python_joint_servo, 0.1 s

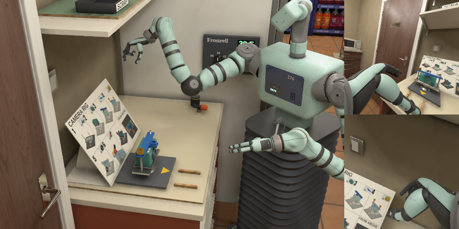R joints 74 18 55 104 25 -138 53, 509 -502 361, 44 14 -89, 57 -81 15, 26, tips 12 13 104, 12 66 105, 5 37 62. L joints 12 31 -16 135 45 -56 85, 434 88 183, 26 -86 -45, -95 -16 -25, 81, tips 13 10 103, 18 -89 104, 3 -89 105. Torso joints 280. Base. Camera 1340 871 952, -54 -70 -48, -79 61 -1
right.servo_j([1.292, 0.321, 0.957, 1.812, 0.435, -2.403, 0.924])
right.gripper.move(0.026)
right.move_thumb(0.012, 0.013, 0.104)
right.move_index(0.012, 0.066, 0.105)
right.move_middle(0.005, 0.037, 0.062)
left.servo_j([0.207, 0.550, -0.274, 2.362, 0.788, -0.970, 1.476])
left.gripper.move(0.081)
left.move_thumb(0.013, 0.010, 0.103)
left.move_index(0.018, -0.089, 0.104)
left.move_middle(0.003, -0.089, 0.105)
torso.move(0.280)
base.move(0.000, 0.000, 0.000)

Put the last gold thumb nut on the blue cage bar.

right.servo_j([1.288, 0.319, 1.162, 1.766, 0.616, -2.461, 0.789])
left.servo_j([0.207, 0.550, -0.274, 2.362, 0.789, -0.972, 1.477])
